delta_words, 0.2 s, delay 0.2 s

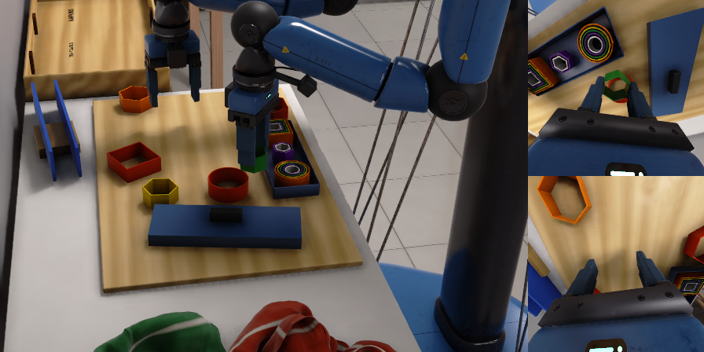R -159 749 1474, 0 100 0, 95 0 31, 70. L -6 733 1245, 0 100 -1, -41 -1 -91, 43. Base. Camera 1550, 1 53 85, 100 -2 0

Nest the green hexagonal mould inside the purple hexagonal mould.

R left 67 down 3 away 63 ccw 2 L right 41 down 4 away 74 tipaway 1 ccw 4 close 4 B500500500
